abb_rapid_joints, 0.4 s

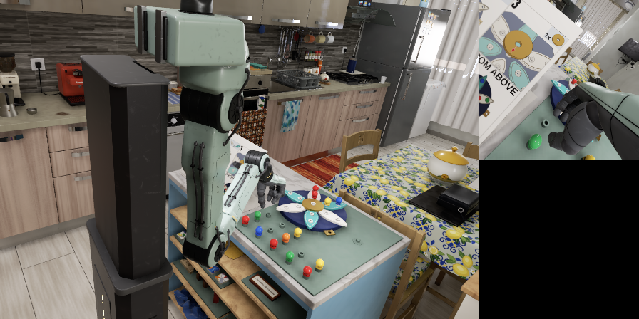R joints -29 -3 123 -10 -81 14, 495 212 99, 6 2 -100, 97 24 6, 33, tips 19 30 148, 31 82 150, 8 82 150, -13 49 79. Torso joints 737. Base. Camera -307 -632 812, 55 72 -43, 82 -56 11
MoveAbsJ [-29.2,-3.2,123.1,-10.0,-80.7,13.6], vmax, fine, tool0;
g_MoveTo 33.4;
Set_thumb [19.2,29.8,148.3];
Set_index [30.8,82.4,149.9];
Set_middle [8.2,82.2,150.0];
Set_ring [-13.4,48.7,79.5];
Set_torso [737.1];
Set_base [0.0,0.0,0.0];

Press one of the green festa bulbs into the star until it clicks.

MoveAbsJ [-34.7,-7.1,123.2,-15.5,-79.1,22.3], vmax, fine, tool0;
g_MoveTo 33.6;
Set_thumb [19.8,29.3,148.1];
Set_index [30.8,82.8,150.0];
Set_middle [8.2,82.0,150.0];
Set_ring [-13.4,48.5,79.3];
